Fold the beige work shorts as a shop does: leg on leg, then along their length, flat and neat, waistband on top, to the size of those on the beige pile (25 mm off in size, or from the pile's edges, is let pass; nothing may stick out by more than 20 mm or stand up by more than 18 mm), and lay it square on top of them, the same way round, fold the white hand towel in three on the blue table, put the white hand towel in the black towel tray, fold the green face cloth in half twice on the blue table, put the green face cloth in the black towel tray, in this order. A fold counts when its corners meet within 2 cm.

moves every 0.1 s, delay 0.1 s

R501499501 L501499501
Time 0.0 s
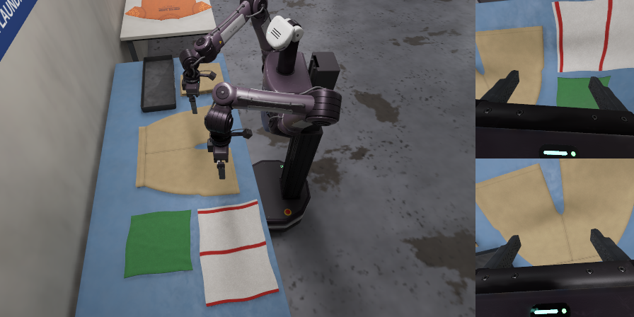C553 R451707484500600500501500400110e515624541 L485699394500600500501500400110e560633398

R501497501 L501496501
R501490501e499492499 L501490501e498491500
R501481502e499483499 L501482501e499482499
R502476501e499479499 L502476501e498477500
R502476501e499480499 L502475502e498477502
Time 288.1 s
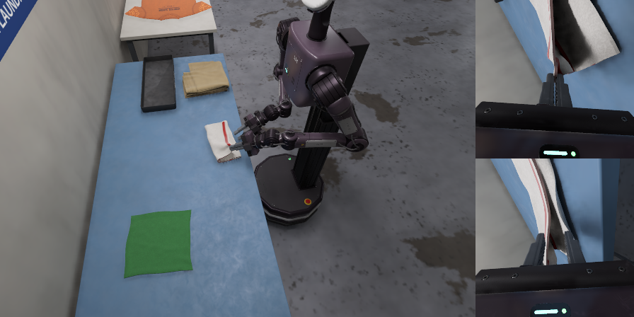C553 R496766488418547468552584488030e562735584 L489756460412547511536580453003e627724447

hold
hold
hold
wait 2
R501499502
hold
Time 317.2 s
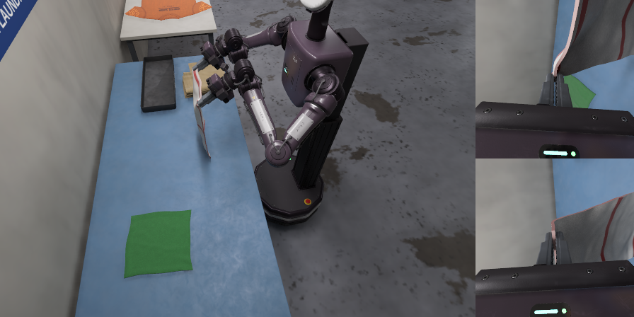C553 R449682511420558485557582511004e497697588 L460681454421557480556582513003e536697405

hold
hold
hold
hold
hold
hold
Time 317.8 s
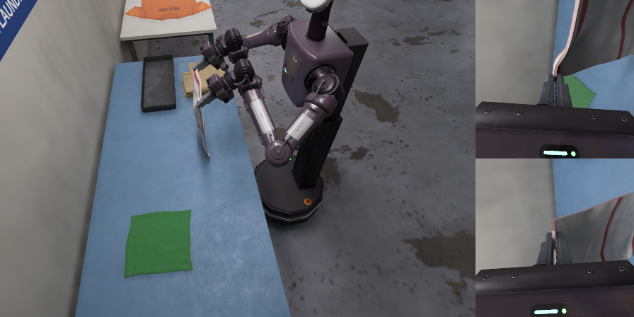C553 R449682511420558485557582511004e497697588 L460681454421557480556582513003e536697405

hold
hold
hold
hold
hold
hold
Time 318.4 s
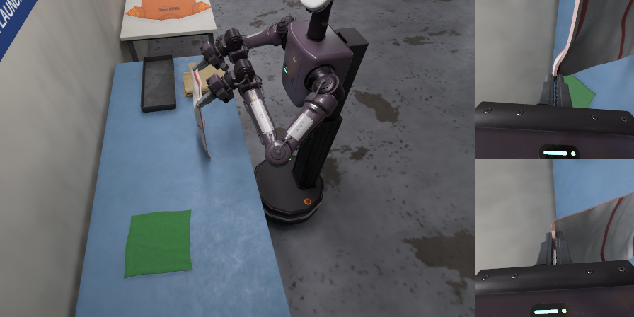C553 R449682511420558485557582511004e497697588 L460681454421557480556582513003e536697405

hold
R500503501 L501502500
R499507501 L500505499501499500500
R498509501 L498507499
R498510500 L497508499
R496510500 L496509500
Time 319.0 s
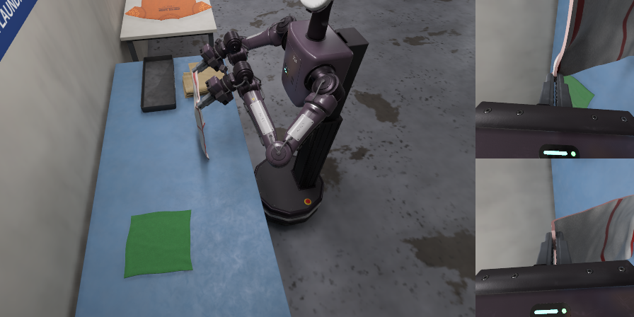C553 R448685512420558485557582511004e498699588 L459684453421558480556582514003e537699405

R494510499501500499500 L494509499501500499500
R492509499501500498500e501508491 L492509499
R490509498 L490510499500500499500
R490510498500500499500 L490510498500500498500
R490510499500500498500 L490510498
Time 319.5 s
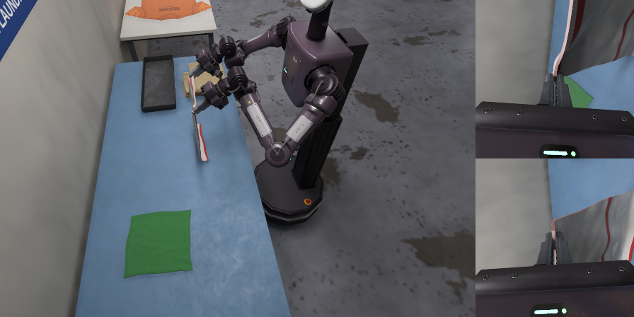C553 R443691511421560485558580512004e500704586 L454690452422559481558581514003e538704409

R491510499 L490510499501500499500
R491510498500501499500 L491511499501500498500
R491511498501501498500 L491510499500500498500
R491510499501500498500 L491510499500500498500
R491510499500500498500 L491510499501499498500
